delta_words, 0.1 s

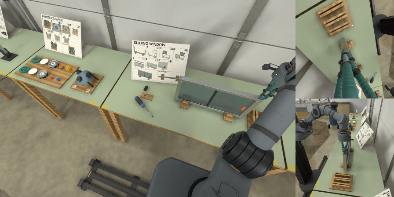R 630 632 454, 1 100 0, -3 0 -100, 8. Base. Camera 881, 0 82 57, 100 0 0

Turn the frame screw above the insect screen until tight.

R right 0 tipaway 1 cw 29 close 8 B500500500
